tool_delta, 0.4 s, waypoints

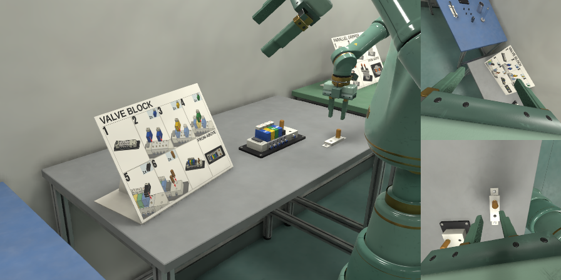R 474 522 1499, 0 100 1, 81 0 -58, 36. L 99 114 788, -69 69 22, -5 -35 94, 110. Base. Camera 624, 0 38 92, 100 0 0

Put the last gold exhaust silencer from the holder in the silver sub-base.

R506514517500500494500 L500500501 B500500500
